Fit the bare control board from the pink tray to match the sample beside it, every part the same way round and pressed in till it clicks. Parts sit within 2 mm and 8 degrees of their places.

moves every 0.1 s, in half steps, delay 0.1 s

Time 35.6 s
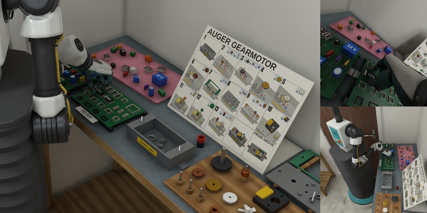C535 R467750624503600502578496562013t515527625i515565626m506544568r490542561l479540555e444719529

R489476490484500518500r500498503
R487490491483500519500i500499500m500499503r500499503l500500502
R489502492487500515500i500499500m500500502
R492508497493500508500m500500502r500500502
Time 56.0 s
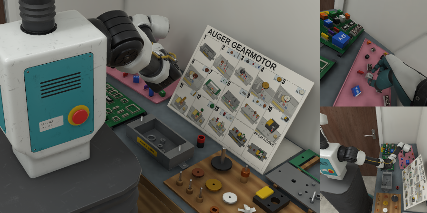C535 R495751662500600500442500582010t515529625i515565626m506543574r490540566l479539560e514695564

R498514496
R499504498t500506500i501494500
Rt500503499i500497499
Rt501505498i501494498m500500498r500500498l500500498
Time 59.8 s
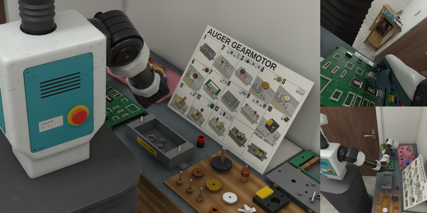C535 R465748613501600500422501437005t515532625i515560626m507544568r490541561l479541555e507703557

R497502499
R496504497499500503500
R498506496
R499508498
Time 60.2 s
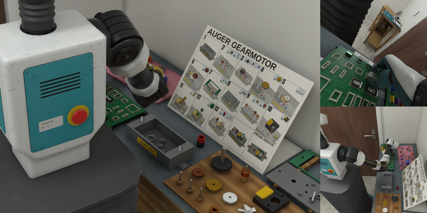C535 R464749613500600499422499437005t515532625i515560626m507544568r490541561l479541555e506704557

R499506498
hold
hold
hold
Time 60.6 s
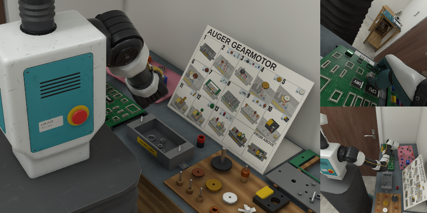C535 R464750613499600499422499437004t515532625i515560626m507544568r490541561l479541555e506704557

R499500498t501514496i502486495
R499504498t503526489i505474488r499500499
R498508496t505537481i508464479m500501498r499501498l500500498
R498514496497500499500t505537481m500500497r500501497
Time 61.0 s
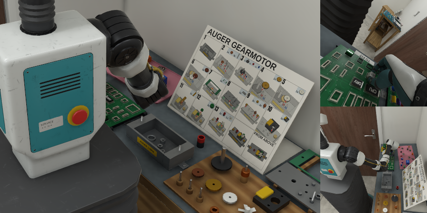C535 R464751613499600500422499437002t515534624i516559625m507544568r490541560l478541554e506704557

R498518496m500500497l500501498
R500524496m500500497r500501498l500501498
R500530496r500501498
R500532496
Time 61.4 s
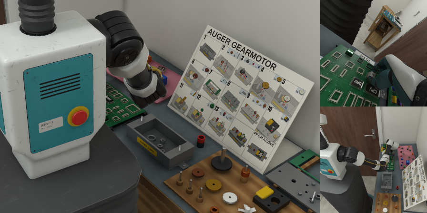C535 R464751613499600499422499437002t515534624i516558625m507544564r490543557l478542552e504704557

hold
hold
R499514498
R499500498t503529488i505473487m500501499
R499498498500500500500t501510497i502490497m500500499
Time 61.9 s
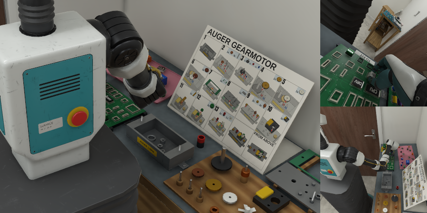C535 R464751613499600499422499437002t515534624i516558625m507544564r490543556l478542551e505704558

Rt500499500i500501500m500499500
R499498498t500497500i499503500m500499501
R498496496t500496500i499503500
R499488498
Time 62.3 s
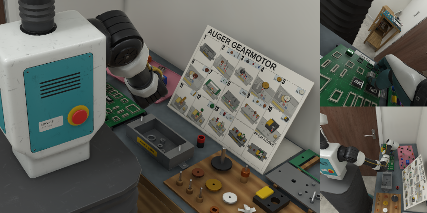C535 R464751613499600499422499437006t515532624i516562625m507544563r490543556l478542551e505704557

R499478498t500497500i500502500m500500502r500499501l500499501
R500464500500504500500t500497500i500503500m500498503r500498504l500500503
R503458501500508500500m500500506r500499503l500499504
R515462513500522500500m500500504r500499507
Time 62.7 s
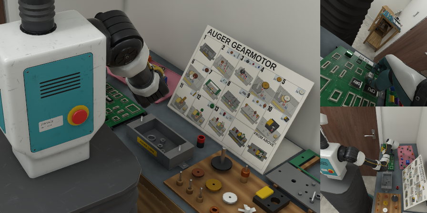C535 R464747614499600499421499439011t515528624i515565625m507543566r490541559l478541553e508702558

R527474525500538500500m500500503l501498504
R542486537500556500500i500501500m500500502
R551494547500570500500t500500501m499500502r500500502l501499503
R555498551500576500500m499500502r500500502
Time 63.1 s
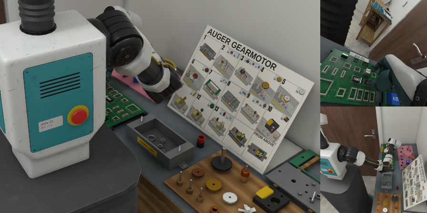C535 R471742620500600499406499465013t515527624i515566625m507543570r490541565l479539558e521697557

R556496553502580499500m500500502l500500502
R556496553502580499500m500500502l500500501
R557496555502580499500m500500502
R555498556502580499500m500501502
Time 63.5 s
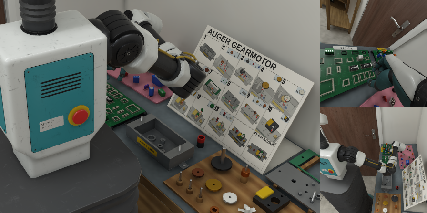C535 R482742631500600499402500519013t515527625i516567625m506543573r490541566l479539559e534690554

R554498554502580499500
R556498553502580499500
R557498555502580499500
R557498555502580499500
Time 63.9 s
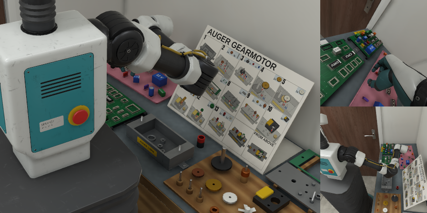C535 R494742643499600499427500569013t515527625i516567625m506543574r490541566l479539559e538688552

R554498554501580497500
R554498554501580497500
R554498554501580497500
R554498554501580497500
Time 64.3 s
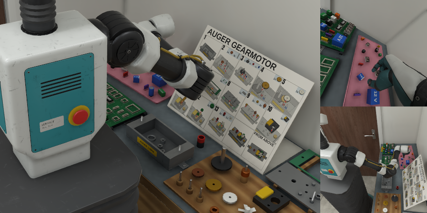C535 R505742654499600500474500597013t515527625i516567625m506543574r490541566l479539559e531693553

R554500554499582498500
R553504550499578498500
R546510545499568498500
R533524533501550497500
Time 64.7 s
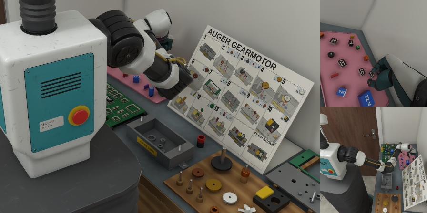C535 R517743665499600500528500596013t515527625i516567625m506543574r490541566l479539559e515695562

R519534517501532497500
R507534506498516496500
R499522498499506498500
hold
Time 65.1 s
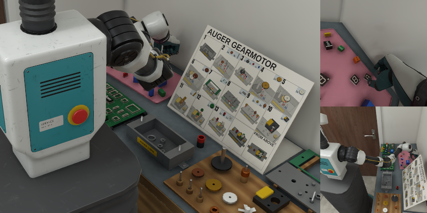C535 R521749670500600500547501588013t515527625i516567625m506543574r490541566l479539559e507694567

R499502494
hold
hold
hold
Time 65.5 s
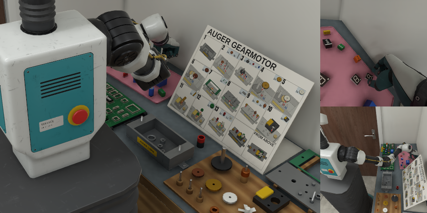C535 R520751669500600500547500588013t515527625i516567625m506543574r490541566l479539559e507695566

R500502496
R502508495
R502514495
R498512496t500506500i500495500
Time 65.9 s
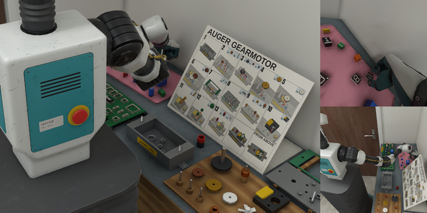C535 R521753669500600500547500588013t515527625i516567625m506543574r490541566l479539559e506695566

R498508496
R498502496t500506500i500495500
Rt500501500i500497500
Rt500505498i500496499m500500499r500500499l500500499
Rm500500497r500500497l500500498
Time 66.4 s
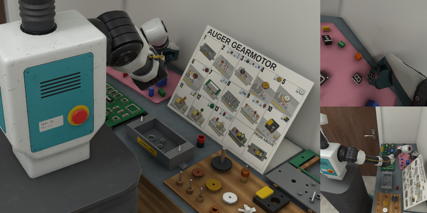C535 R521754669500600500547500588007t515532625i515563626m506544574r490541566l478539559e505695567

Rt501506499i501495499
Rm500500497r500500497l501501498
hold
hold
hold
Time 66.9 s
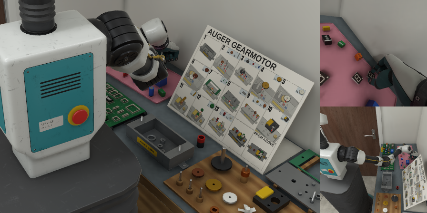C535 R521754669500600500547500588006t515532625i516563626m507544570r490541562l479540557e505695567

Rt500503499i500497499
R499498498t500499500i500499500
Rt500498500i500502500
Rt500496500i500505500
Rt500495500i500506500m500500501r500500501l500500501
Ri499503500m500500502r500500502l500500502
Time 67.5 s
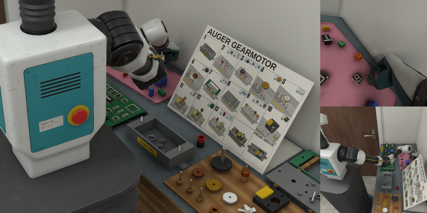C535 R521755669500600500547500588011t515529625i516566626m507544570r490541562l479540557e505695567

Rt500499499i499500499
Rm500500502r500500502
Ri500499500m500500502l500499501
hold
Rt500504500i500496500r500500501
Ri500494500
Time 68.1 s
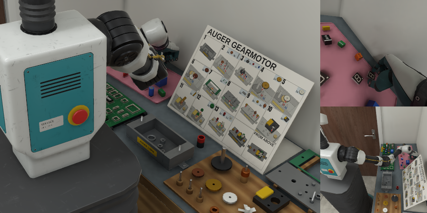C535 R521755669500600500547500588014t515527624i515567626m507543574r490541565l479539559e505695567

Rt500504500i500494500
Rt500504500i501495500
Rt500501500i500497499
Rt500502499i500496498m500500499r500500498l500500499
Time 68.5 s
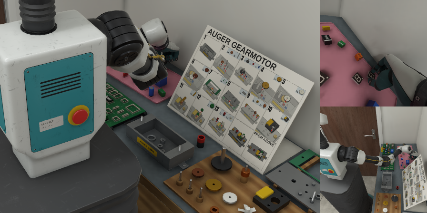C535 R521755669500600500547500588008t515530625i515562626m507544574r491541566l479539559e505695567

Rm500500497l500501498
Rt501505499i501496499r499500497
Rm500500497l500501498
hold
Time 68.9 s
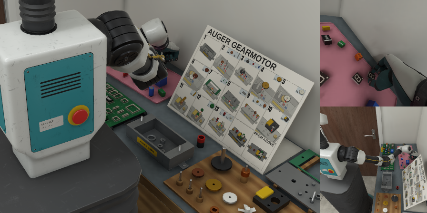C535 R521755669500600500547500588008t515530624i516561625m507544571r490541563l478540557e505695567

hold
hold
R498488496
R497478495
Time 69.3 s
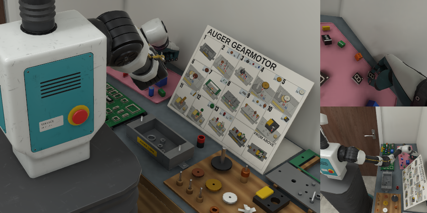C535 R521755669500600500547500588008t515530624i516562625m507544570r490540563l478540556e505695567

R489458490500506500500
R476444483500516500500
R450438470500532500500
R428444457498546501500
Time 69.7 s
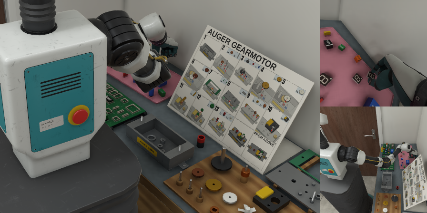C535 R518746667500600500553500585008t515530624i516562625m507544570r490540563l478540556e507697564

R410460450498556501500
R402474447498562501500
R398488444498564501500
R398494444498566501500
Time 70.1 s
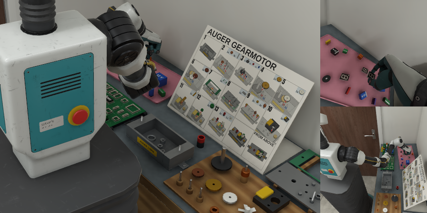C535 R500740657499600500582501557008t515530624i516562625m507544570r490540563l478540556e492701563

R400498444496566502500
R400498444496564502500
R404498446498560501500
R415498452498554501500
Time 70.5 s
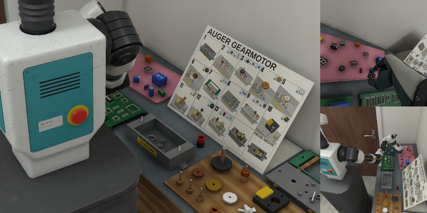C535 R480740646498600500599502516008t515530624i516562625m507544570r490540563l478540556e473700564

R438502463498542501500
R459506475500528500500
R482506486500512500500
R493500494
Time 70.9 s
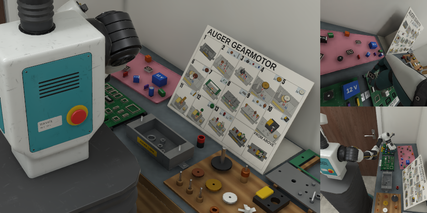C535 R469741640498600500599502490008t515530624i516562625m507544570r490540563l478540556e465697564

hold
hold
B501502498
B505507491
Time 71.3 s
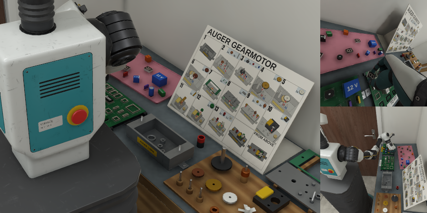C535 R469741640497600500599503490008t515530624i516562625m507544570r490540563l478540556e465697564

B511515480
R496496497500500500500 B517523468
B522531458
B528538450
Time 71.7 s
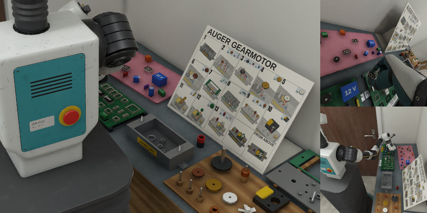C535 R471741639497600500598503483008t515530624i516562625m507544570r490540563l478540556e461697563

B533544442
B537549434
R498498501 B540552428
B542554425
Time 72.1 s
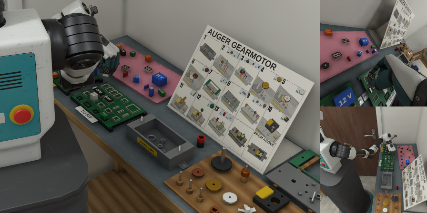C535 R475741635497600501594503466008t515530624i516562625m507544570r490540563l478540556e452697562

B544556422
B545557420
B545556422
B543555425
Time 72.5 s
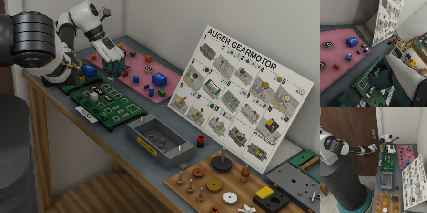C535 R479741629497600501584503446008t515530624i516562625m507544570r490540563l478540556e441697564

B541553427
B538549433
B534544439
B529538448
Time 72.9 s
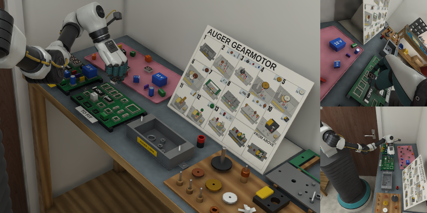C535 R482741623498600502572503430008t515530624i516562625m507544570r490540563l478540556e432697567

B524532456
B518525467
B512517477
B506509488
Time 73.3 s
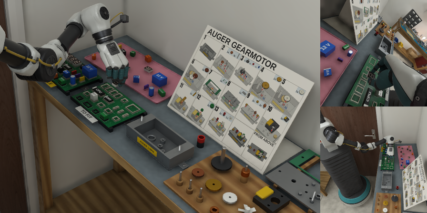C535 R483741620498600502563503422008t515530624i516562625m507544570r490540563l478540556e428697568

hold
hold
hold
hold
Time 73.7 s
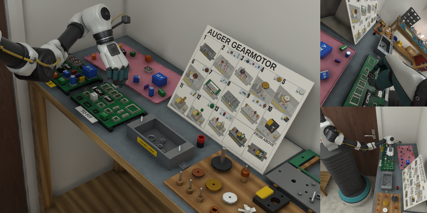C535 R484741619498600502562503422008t515530624i516562625m507544570r490540563l478540556e427697569

hold
R496500502
R499506503
R501520502500498500500
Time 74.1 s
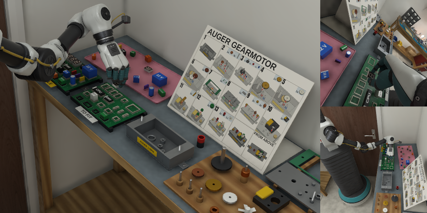C535 R483742619498600502562503422008t515530624i516562625m507544570r490540563l478540556e427696569

R499530503
R498530501
R497520499
R497508499
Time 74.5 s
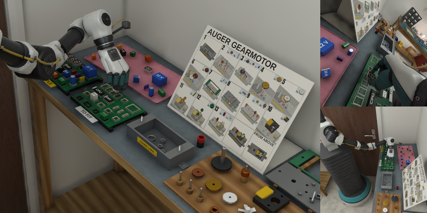C535 R484748620498600502563503422008t515530624i516562625m507544570r490540563l478540556e427696570

R497502499
hold
hold
hold
R498500496501500502500
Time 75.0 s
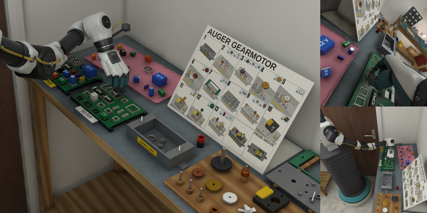C535 R484749620498600502563503422008t515530624i516562625m507544570r490540563l478540556e427696570

R497504495
R497506495501500502500
R498506496
R499504498
